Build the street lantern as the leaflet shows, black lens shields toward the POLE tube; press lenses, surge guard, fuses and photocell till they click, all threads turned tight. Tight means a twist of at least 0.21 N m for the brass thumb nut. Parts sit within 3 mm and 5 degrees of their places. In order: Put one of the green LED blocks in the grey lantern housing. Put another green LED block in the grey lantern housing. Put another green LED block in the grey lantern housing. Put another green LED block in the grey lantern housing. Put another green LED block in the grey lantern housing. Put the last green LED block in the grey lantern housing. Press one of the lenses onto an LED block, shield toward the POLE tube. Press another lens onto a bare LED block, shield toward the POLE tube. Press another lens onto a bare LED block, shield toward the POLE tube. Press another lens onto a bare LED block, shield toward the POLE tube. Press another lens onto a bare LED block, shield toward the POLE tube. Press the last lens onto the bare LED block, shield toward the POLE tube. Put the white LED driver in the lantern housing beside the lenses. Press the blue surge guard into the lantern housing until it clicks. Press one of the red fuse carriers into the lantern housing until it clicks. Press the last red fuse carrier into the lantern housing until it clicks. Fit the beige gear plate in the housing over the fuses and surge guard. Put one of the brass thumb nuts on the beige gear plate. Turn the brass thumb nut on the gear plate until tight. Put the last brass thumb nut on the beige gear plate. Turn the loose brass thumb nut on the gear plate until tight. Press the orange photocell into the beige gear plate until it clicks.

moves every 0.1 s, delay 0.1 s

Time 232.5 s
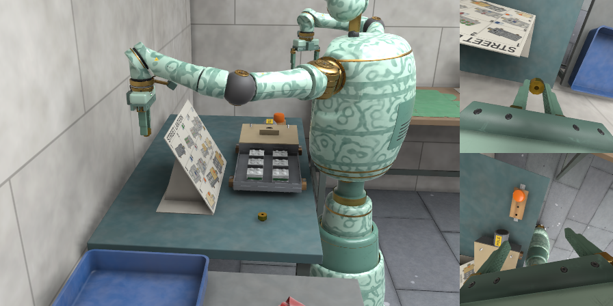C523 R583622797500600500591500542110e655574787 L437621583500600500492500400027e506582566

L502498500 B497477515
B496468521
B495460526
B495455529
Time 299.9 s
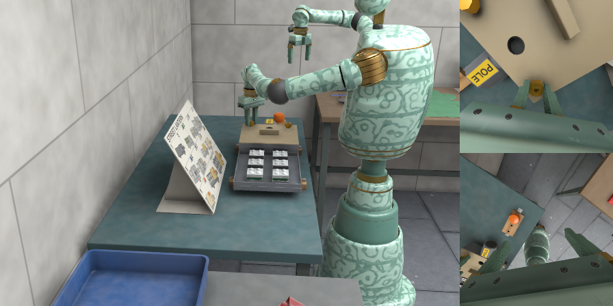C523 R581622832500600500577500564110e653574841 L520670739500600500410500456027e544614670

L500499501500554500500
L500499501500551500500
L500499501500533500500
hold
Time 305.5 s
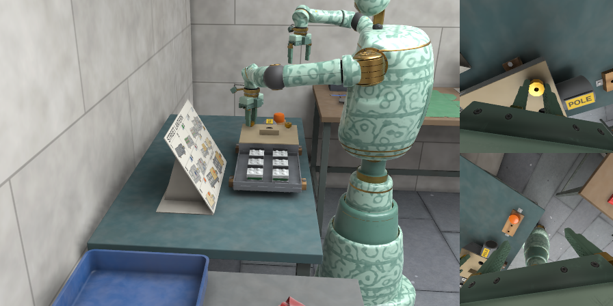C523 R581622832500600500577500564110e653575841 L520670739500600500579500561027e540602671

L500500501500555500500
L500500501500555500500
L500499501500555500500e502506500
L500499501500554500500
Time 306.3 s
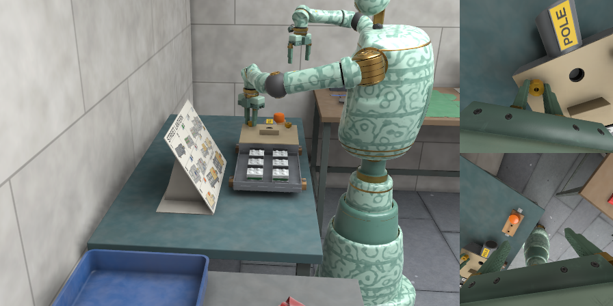C523 R581622832500600500577500564110e653574841 L520670739500600500561500421027e542608670

L501499501500554500500
L501499501500555500500e501504500
L501499501500555500500
L501499501500556500500
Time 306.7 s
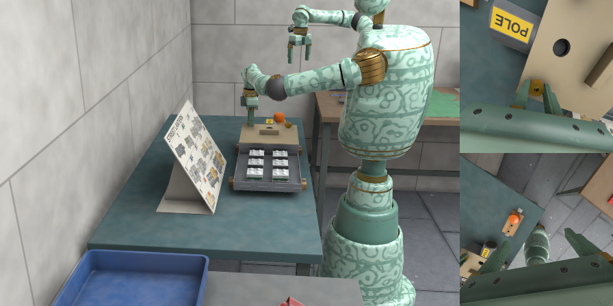C523 R581622832500600500577500564110e653575841 L520670739500600500488500401027e542611670

L501499501501556500500
L501499501501555500500
L501499501500555500500
L501499500500555500500
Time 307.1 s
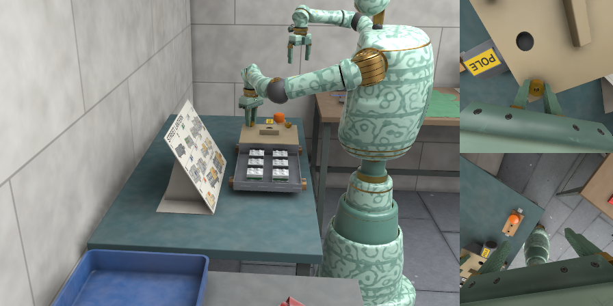C523 R581622832500600500577500564110e653575841 L520670739500600500421500438027e543614671

L500499500501555500500
L500499500500554500500
L500499500500551500500
L500499500500533500500
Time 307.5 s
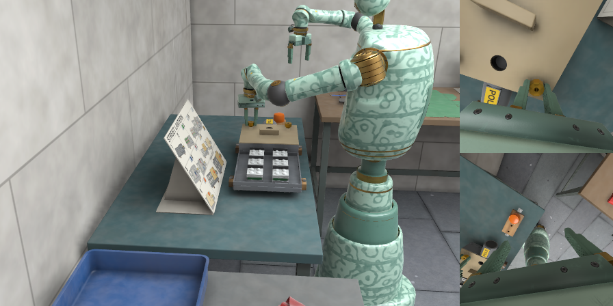C523 R581622832500600500577500564110e653575841 L520670739500600500401500511027e544616671

L500499500500513500500
hold
hold
L500499500500500500511
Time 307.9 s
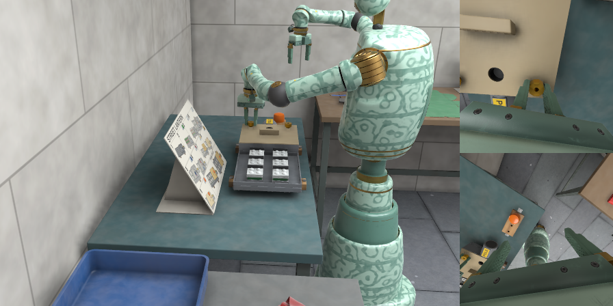C523 R581622832500600500577500564110e653575841 L520670739500600500403500522027e544616671

hold
hold
hold
L501500500500496500500
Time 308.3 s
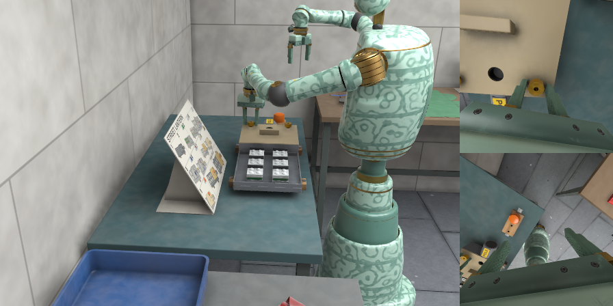C523 R581622832500600500577500564110e653575841 L520670739500600500403500522038e544616671

L501500500501478500500
L500500500501458500500e497493498
L500499499500448500500
L500499499500446500500
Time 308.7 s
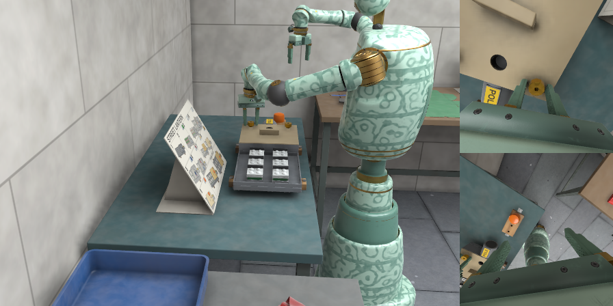C523 R581622832500600500577500564110e653574841 L520670739500600500404500473038e544614671

L501500500500446500500
L501500500500445500500
L501499500500445500500
L500499499500445500500
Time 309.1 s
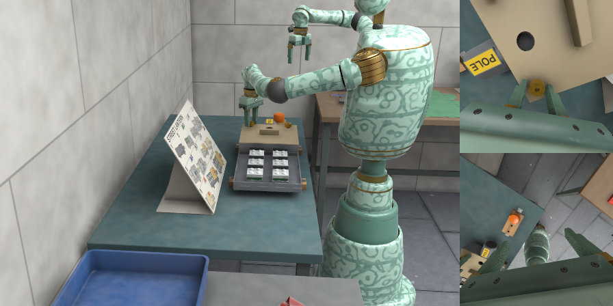C523 R581622832500600500577500564110e653574841 L520670739499600500450500413038e543612670

L500500499500445500500
L500500500500445500500
L500499500501445500500
L501499500501445500500
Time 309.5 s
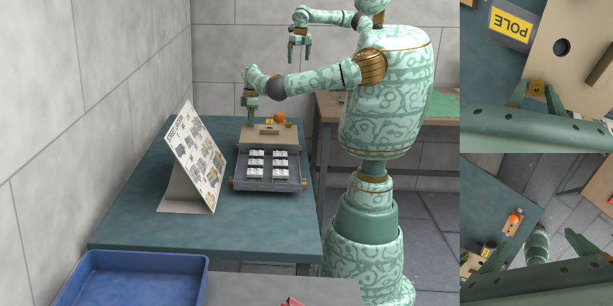C523 R581622832500600500577500564110e653574841 L520670739499600500526501403038e542610670

L501500499500445499500
L501499500500446499500
L500499500500445500500e497489501
L500500500500445500500
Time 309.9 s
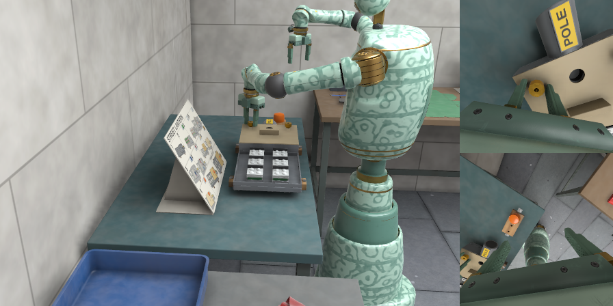C523 R581622832500600500577500564110e653574841 L520670739499600500587501450038e541607670

L500500499500445500500
L501499499500445500500
L501499500500445500500
L500499500500446499500
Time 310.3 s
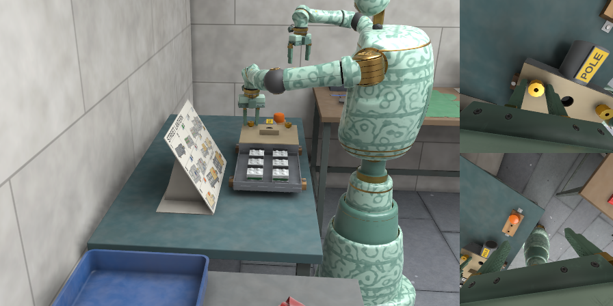C523 R581622832500600500577500564110e653575841 L520670739499600500596501526038e540603671

L500500500500445499500
L500499499500445500500
L501500499500446500500
L501499499500446500500
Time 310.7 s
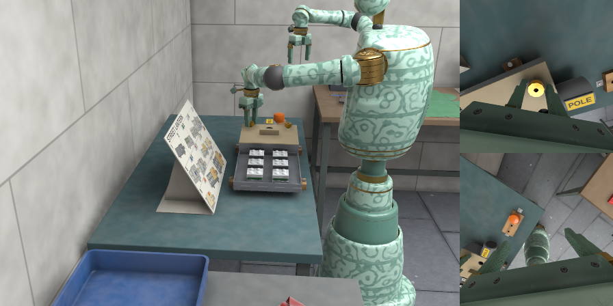C523 R581622832500600500577500564110e653575841 L520670739500600500550500587038e540600671

L501499500500445500500
L500500500500446500500e500487502
L500500500500445500500
L500499499500448500500
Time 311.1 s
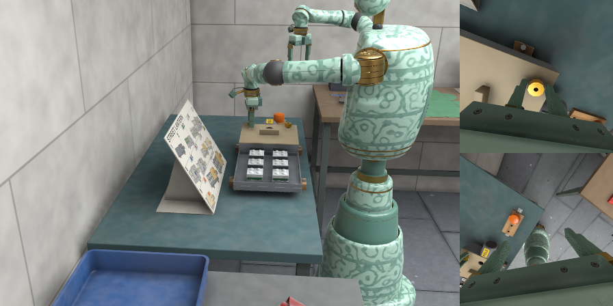C523 R581622832500600500577500564110e653574841 L520670739500600500474500597038e540596673

L501499499500466500500
hold
hold
L500499500500500500462
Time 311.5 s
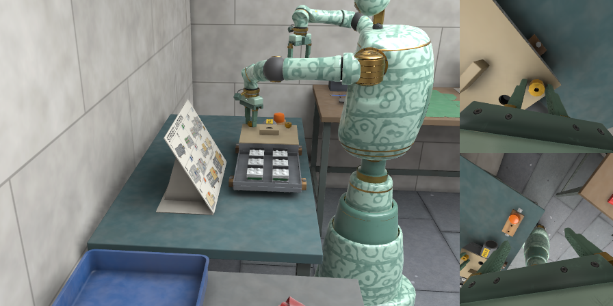C523 R581622832500600500577500564110e653574841 L520670739500600500447500585038e540594673

hold
hold
hold
L500500500500504500500
L500500500500523500500
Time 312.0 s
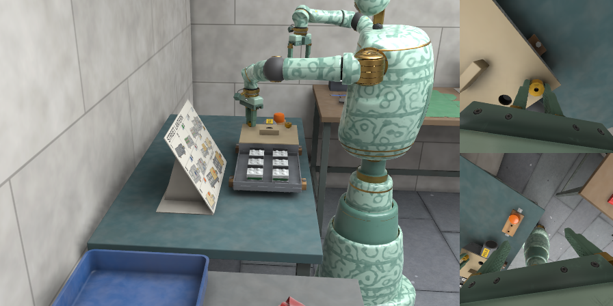C523 R581622832500600500577500564110e653574841 L520670739500600500447500585027e540594673

L500500500500543500500
L500500500500553500500
L500500500500555500500
L500500500501555500500
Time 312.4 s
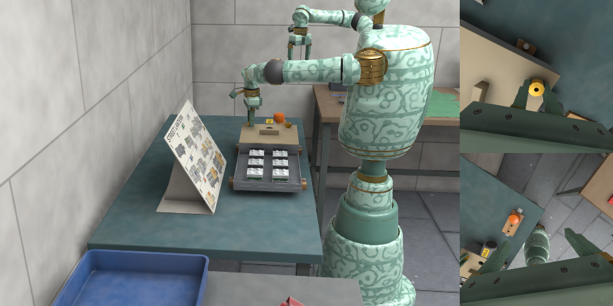C523 R581622832500600500577500564110e653574841 L520670739500600500504500600027e540598672

L500500500501555500500
L500500500500556500500
L500500501500555500500
L500500501500555500500
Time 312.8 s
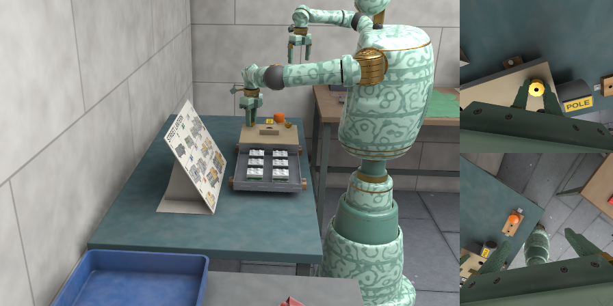C523 R581622832500600500577500564110e653574841 L520670739499600500574501567027e540602671

L500500501500556500500e501505499
L500500501500555500500
L500499501500556500500
L500499501500556500500
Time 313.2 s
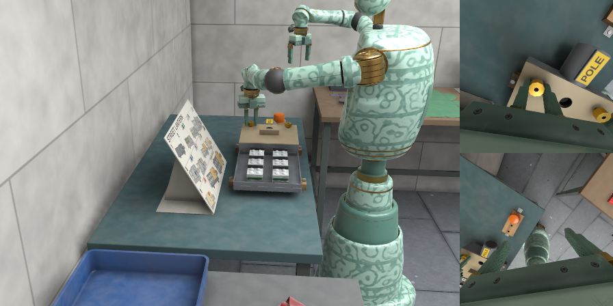C523 R581622832500600500577500564110e653574841 L520670739499600500600501495027e541605670

L500499501500556500500
L501499501500556500500
L501499501500556500500
L501499501500555500500
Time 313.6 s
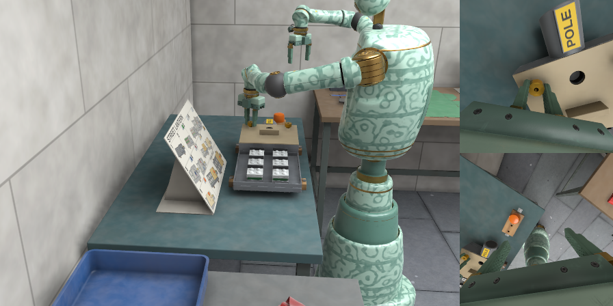C523 R581622832500600500577500564110e653574841 L520670739499600500565501424027e542609670

L501499501500555500500
L501499501500555500500
L501499501500556500500
L501499501500555500500
